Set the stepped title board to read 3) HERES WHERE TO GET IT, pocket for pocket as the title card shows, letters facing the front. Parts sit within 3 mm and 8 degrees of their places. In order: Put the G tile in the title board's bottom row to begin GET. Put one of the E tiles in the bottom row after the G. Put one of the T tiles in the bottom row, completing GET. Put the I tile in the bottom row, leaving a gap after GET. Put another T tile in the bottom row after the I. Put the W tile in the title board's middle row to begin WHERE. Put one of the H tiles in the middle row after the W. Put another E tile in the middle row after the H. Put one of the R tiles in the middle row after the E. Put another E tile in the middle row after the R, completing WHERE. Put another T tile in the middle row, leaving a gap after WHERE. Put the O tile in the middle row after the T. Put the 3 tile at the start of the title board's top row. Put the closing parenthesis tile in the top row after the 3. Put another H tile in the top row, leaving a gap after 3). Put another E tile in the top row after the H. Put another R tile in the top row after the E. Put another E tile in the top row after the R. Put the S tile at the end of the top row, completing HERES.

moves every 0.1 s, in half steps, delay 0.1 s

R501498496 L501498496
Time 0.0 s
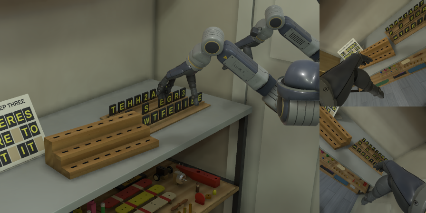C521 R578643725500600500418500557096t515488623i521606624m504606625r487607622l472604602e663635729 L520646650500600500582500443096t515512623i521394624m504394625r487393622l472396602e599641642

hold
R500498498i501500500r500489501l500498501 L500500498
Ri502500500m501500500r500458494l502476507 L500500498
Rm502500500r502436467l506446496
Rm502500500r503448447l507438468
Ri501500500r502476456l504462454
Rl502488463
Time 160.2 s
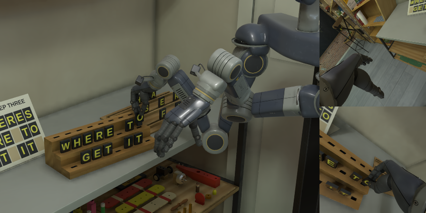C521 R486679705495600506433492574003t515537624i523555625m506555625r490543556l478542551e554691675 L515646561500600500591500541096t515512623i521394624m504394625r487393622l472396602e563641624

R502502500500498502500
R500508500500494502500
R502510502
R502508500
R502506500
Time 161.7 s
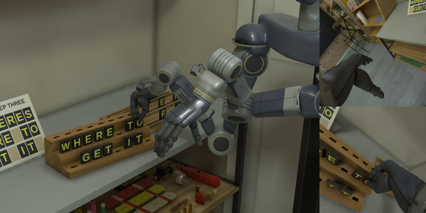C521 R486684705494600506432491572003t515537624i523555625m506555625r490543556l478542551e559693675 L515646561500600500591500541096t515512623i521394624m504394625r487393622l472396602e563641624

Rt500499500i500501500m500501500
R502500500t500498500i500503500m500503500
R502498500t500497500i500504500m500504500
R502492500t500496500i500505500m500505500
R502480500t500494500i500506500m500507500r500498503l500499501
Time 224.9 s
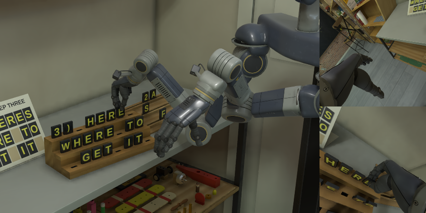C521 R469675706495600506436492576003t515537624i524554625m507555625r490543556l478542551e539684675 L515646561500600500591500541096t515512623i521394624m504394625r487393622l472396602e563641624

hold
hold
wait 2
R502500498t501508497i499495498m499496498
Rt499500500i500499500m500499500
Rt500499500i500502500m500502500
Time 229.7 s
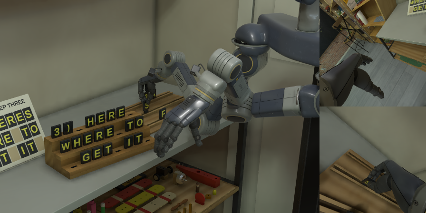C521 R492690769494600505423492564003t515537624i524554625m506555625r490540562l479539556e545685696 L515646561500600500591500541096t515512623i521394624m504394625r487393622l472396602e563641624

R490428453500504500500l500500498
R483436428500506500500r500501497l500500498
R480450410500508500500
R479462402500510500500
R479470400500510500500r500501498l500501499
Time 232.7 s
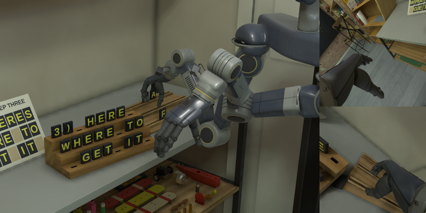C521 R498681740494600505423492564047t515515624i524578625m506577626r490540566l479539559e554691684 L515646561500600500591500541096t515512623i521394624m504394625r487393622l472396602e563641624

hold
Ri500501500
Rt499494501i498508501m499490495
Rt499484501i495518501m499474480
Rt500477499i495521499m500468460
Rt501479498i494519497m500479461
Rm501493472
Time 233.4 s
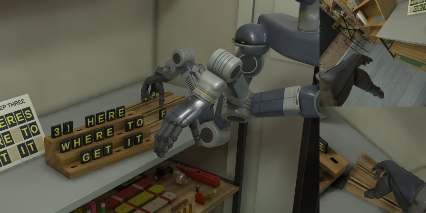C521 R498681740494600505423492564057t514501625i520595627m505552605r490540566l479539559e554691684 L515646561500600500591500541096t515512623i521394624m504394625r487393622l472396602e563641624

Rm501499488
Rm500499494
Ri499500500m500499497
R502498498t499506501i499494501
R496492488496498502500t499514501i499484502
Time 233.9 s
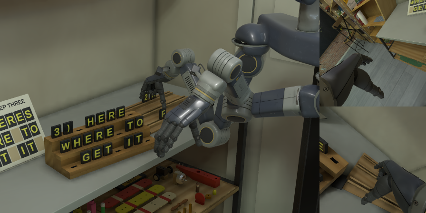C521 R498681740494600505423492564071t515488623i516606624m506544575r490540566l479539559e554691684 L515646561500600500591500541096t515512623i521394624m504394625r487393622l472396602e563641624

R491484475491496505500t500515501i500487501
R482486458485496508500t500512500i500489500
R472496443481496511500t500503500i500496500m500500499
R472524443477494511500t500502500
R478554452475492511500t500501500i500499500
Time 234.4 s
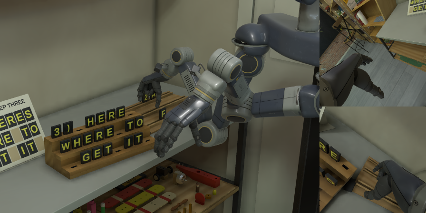C521 R493680730488599494422494562046t515505624i515588625m506544575r490540566l479539559e552690683 L515646561500600500591500541096t515512623i521394624m504394625r487393622l472396602e563641624

R488570471475494511500t500502500
R496574488477494511500i500499500
R501564496485496508500
R504550499
R502528500498500502500
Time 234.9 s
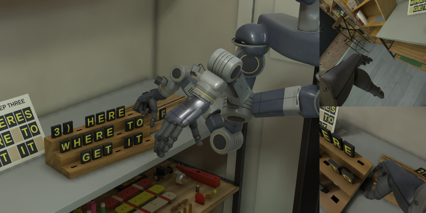C521 R490697723481594473419500558044t515506625i515587625m506544574r490540566l479539559e566694678 L515646561500600500591500541096t515512623i521394624m504394625r487393622l472396602e563641624

hold
R504500499500500500500
R504498499
hold
R502502500
R502506500
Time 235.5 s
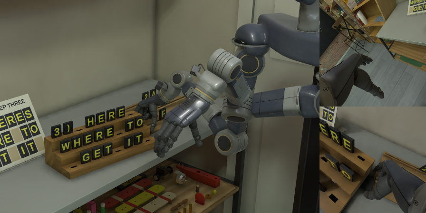C521 R490701723480594472418500558044t515506625i515587625m506544574r490540566l479539559e569695678 L515646561500600500591500541096t515512623i521394624m504394625r487393622l472396602e563641624

R502508500
R502510500
R502510498
R502510498
R502508500
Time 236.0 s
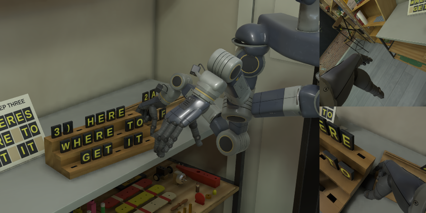C521 R490704723480594472418500558044t515506625i515587625m506544574r490540566l479539559e570695677 L515646561500600500591500541096t515512623i521394624m504394625r487393622l472396602e563641624

R504508499
R504508499
R502506500
R502504500
hold
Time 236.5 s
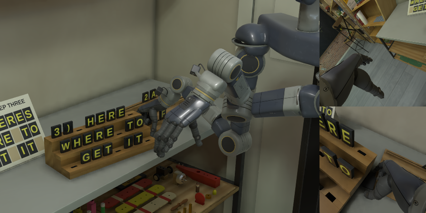C521 R490706723480594472418500558044t515506625i515587625m506544574r490540566l479539559e572695677 L515646561500600500591500541096t515512623i521394624m504394625r487393622l472396602e563641624

hold
hold
Rt500504500i500495500
hold
Ri500495500
Rt500503500i500495500
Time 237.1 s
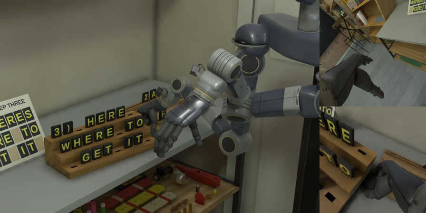C521 R490707723480594472418500558039t515509625i515583625m506544574r490540566l479539559e572695677 L515646561500600500591500541096t515512623i521394624m504394625r487393622l472396602e563641624

Rt500503500i500495500
Rt500503500i500495500
Rt500499500i500499500
Rt500503500i500496500
Rt501508499i501492499m500500497r500500497l501501498
Rt501509499
Rt501510499i501491499m500500497r500500497l501500497
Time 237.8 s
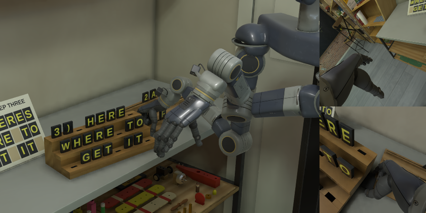C521 R490707723480594472418500558034t515511624i515578626m506544573r490540565l479539559e572695677 L515646561500600500591500541096t515512623i521394624m504394625r487393622l472396602e563641624

Rm500500497r500500497l500500498
Rm500500497l500500498
Rm500500497r500500497l500500498
Rm500500497r500500497l500501498
hold
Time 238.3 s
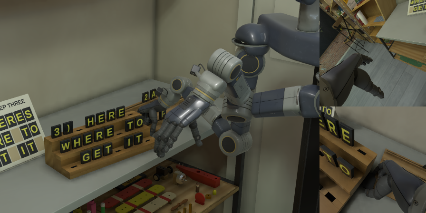C521 R490707723480594472418500558033t515512624i515578625m506544568r490540560l479540555e572695677 L515646561500600500591500541096t515512623i521394624m504394625r487393622l472396602e563641624

Rm500500497r500501497l500501498
hold
hold
R502492498m500501498r500501499l500501498
R502484498
R502480500
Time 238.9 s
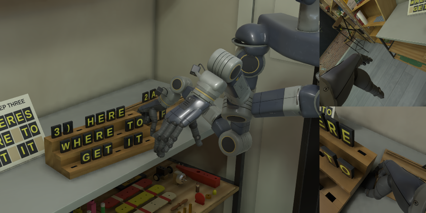C521 R490706723480594472418500558034t515512624i515578625m506544563r490541557l478541552e572695677 L515646561500600500591500541096t515512623i521394624m504394625r487393622l472396602e563641624

R502478500i501490499r499501499
R502468500
R504456499502502498500
R508452501509512493500
R513452506515520488500
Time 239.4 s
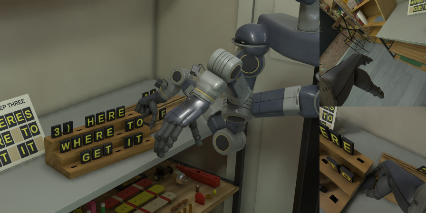C521 R490697723481595474420500560034t515512624i515578625m506545563r490542556l478542551e567695678 L515646561500600500591500541096t515512623i521394624m504394625r487393622l472396602e563641624

R524460515516524484500
R533470524518526484500
R538480529518524484500
R540486531516524482500
R540492531514524482500
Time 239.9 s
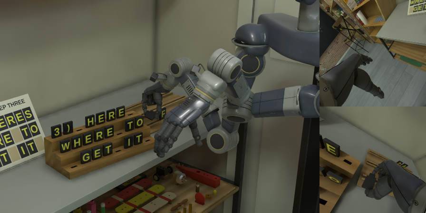C521 R498689730492599493436500577034t515512624i515578625m506545563r490542556l478542551e561693679 L515646561500600500591500541096t515512623i521394624m504394625r487393622l472396602e563641624

R540494529514524480500
R540496531512526480500
R539498533512526480500
R539498533511524478500
R541498533509524479500
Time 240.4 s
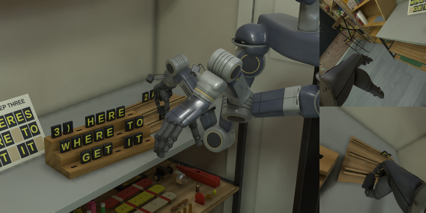C521 R509688739510599505456500590034t515512624i515577625m506545563r490542556l478542551e558693680 L515646561500600500591500541096t515512623i521394624m504394625r487393622l472396602e563641624

R541500533509524479500
R540500531507524477500
R539500533507526477500
R539498533507526477500
R541498533505524477500
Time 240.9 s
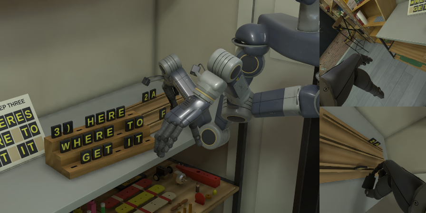C521 R521688749533594507479500598034t515512624i515577625m506545563r490542556l478542551e554691682 L515646561500600500591500541096t515512623i521394624m504394625r487393622l472396602e563641624

R541500535503524477500
R541500535501524478500
R539500535501524478500
R539502535501524478500
R541504535499524476500
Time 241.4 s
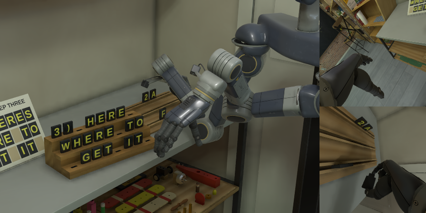C521 R532688759553585498503501600034t515512624i515577625m506545563r490542556l478542551e548688687 L515646561500600500591500541096t515512623i521394624m504394625r487393622l472396602e563641624

R541506537499524476500
R541510537497524478500
R539514535495524478500
R537520534495524478500
R532532526495524478500
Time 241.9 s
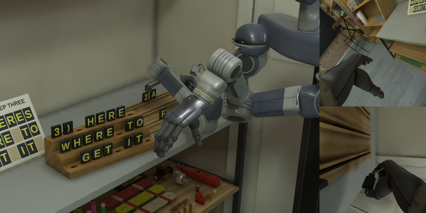C521 R543691768568570480527501596034t515512624i515577625m506545563r490542556l478542551e543685694 L515646561500600500591500541096t515512623i521394624m504394625r487393622l472396602e563641624

R523542519493524481500
R511546511494516487500
R506542503497508492500
R504524499
R502506498
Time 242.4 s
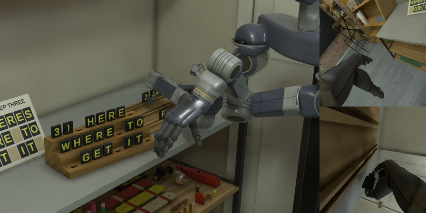C521 R547702772573559466542501591034t515512624i515577625m506545563r490542556l478542551e541681701 L515646561500600500591500541096t515512623i521394624m504394625r487393622l472396602e563641624

hold
hold
R502500500
R502504500
R502506500
R502506500
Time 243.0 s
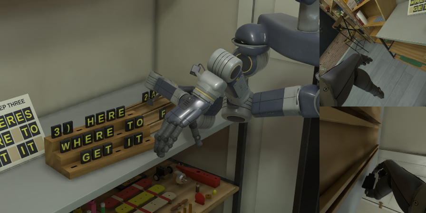C521 R547703772573559466542500591034t515512624i515577625m506545563r490542556l478542551e542682701 L515646561500600500591500541096t515512623i521394624m504394625r487393622l472396602e563641624

R502506500
R504504498
R504504498
hold
R502502500
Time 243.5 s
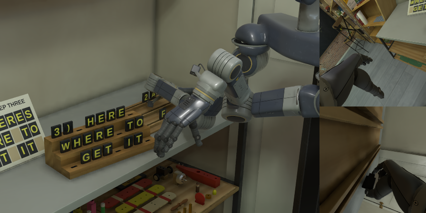C521 R547705772573559466542500591034t515512624i515577625m506545563r490542556l478542551e542682700 L515646561500600500591500541096t515512623i521394624m504394625r487393622l472396602e563641624

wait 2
Rt501507500i501493499r500501500
R502500500t500502500i500498500r500501500
Rt500499500i500501500r500499500
R502498500t500498500i500502500r500499500
R502494500t500497500i500503500
R502490500t500496500i500504500
R502484498t500494500i500509500m500499505r500500503l500498504
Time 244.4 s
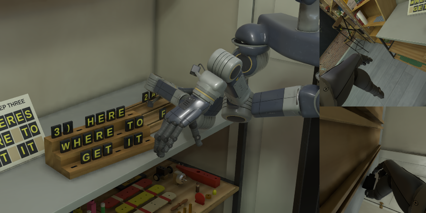C521 R547705772573559466542501591037t514510624i515580625m506545563r490542556l478542551e542682701 L515646561500600500591500541096t515512623i521394624m504394625r487393622l472396602e563641624

R502476498t501496500m500498507r500499503l500499503
R502466500t501498500m500499509r500499507l501498506
R504462499m500500506l501500503
R504466499m500501504l500500503
R504474498r500500502l500500502
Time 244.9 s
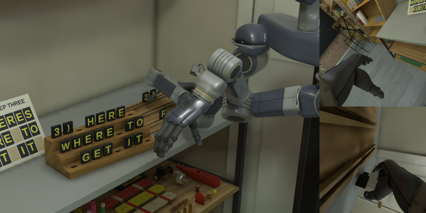C521 R547698772573560466542501591046t515505624i515588625m506543572r490541562l478540556e541681701 L515646561500600500591500541096t515512623i521394624m504394625r487393622l472396602e563641624

R502486498r500500502
Rm500500501r500500502
R502498500l501500501
hold
R504498499502496502500t500505500i500496500l501499501
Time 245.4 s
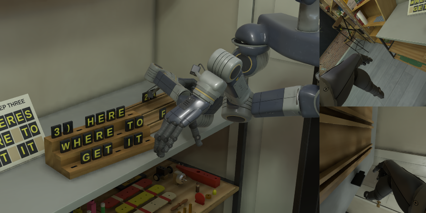C521 R547694772573559466542500591046t515505624i515588625m506544574r490541565l479540559e540680702 L515646561500600500591500541096t515512623i521394624m504394625r487393622l472396602e563641624

R502496498502486504500t500512500i500488500
R501494494501474504500t500512500
R501492494502468504500t500511500i500488500
R501492494502466504500t500509500i500488500
R503494494501466504500t500509500i500489500
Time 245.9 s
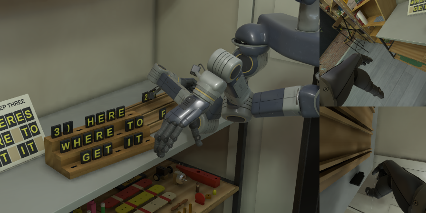C521 R547693772576562483522500597026t515518624i515575625m506544574r490541566l479539559e545685697 L515646561500600500591500541096t515512623i521394624m504394625r487393622l472396602e563641624

R503494492501466506500t500509500i500494500
R501494492501468506500t500500499i500496499
R501494492501468506500t500505499i501492498m500500498r500500498l500501499
R503496492501468506500t500499500i500498500m500500501r500500501l500501500
R503496490499468504500t500505500i500496500m500500499r500500499
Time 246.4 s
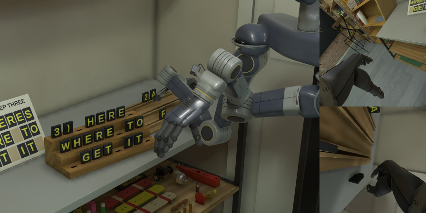C521 R547692771575566508490499600012t515526624i515563624m506544573r490541565l479539559e555691688 L515646561500600500591500541096t515512623i521394624m504394625r487393622l472396602e563641624

R501496490499466504500t501507499i501495499m500500497r500500497l500500497
R503498492499466506500t500501500i500501500m500500501r500500501l500499501
R503498492499468506500i500505501m500500502
R503498492499468504500i499506501m500500502r500500502l500500502
R503498492499468504500
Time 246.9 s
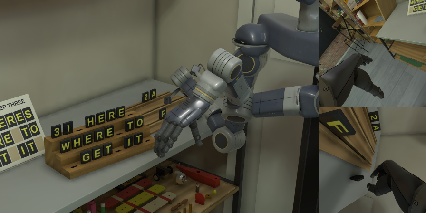C521 R546692769565570530459500591010t515529624i516564625m506544574r490540566l478539560e567695682 L515646561500600500591500541096t515512623i521394624m504394625r487393622l472396602e563641624

R505498491499468504500
R505498491497468506500
R503498492497466506500
R503498492497466504500
R505500491496468502500
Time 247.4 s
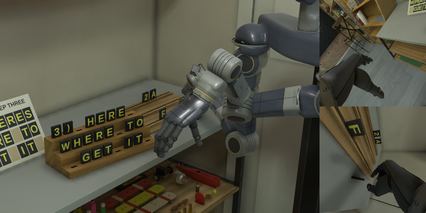C521 R546692767550573547432499573011t515528624i515565625m506544574r490540566l478539559e578696676 L515646561500600500591500541096t515512623i521394624m504394625r487393622l472396602e563641624

R505500493497468504500
R505502495497468504500
R506502497497468504500
R506506499496468502500
R504516499496478502500
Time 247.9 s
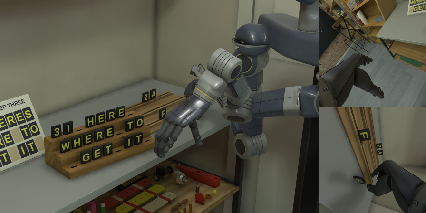C521 R546693767531576557413499549011t515528624i515565625m506544574r490540566l478539559e584695672 L515646561500600500591500541096t515512623i521394624m504394625r487393622l472396602e563641624

R502526498498488502500
R504518498
R504506499
hold
hold
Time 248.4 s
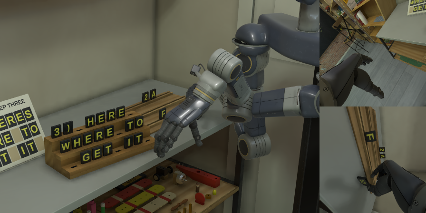C521 R546697767526577559409499542011t515528624i515565625m506544574r490540566l478539559e587695669 L515646561500600500591500541096t515512623i521394624m504394625r487393622l472396602e563641624

R504510498
R505522495500502500500
R505526495
R504524498
R502516498
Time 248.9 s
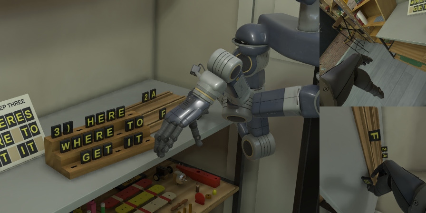C521 R547702766526577558410499543011t515528624i515565625m506544574r490540566l478539559e591694667 L515646561500600500591500541096t515512623i521394624m504394625r487393622l472396602e563641624

hold
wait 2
Rt500504500i500496500
hold
Rt500504500i500496500
Rt500503500i500495500
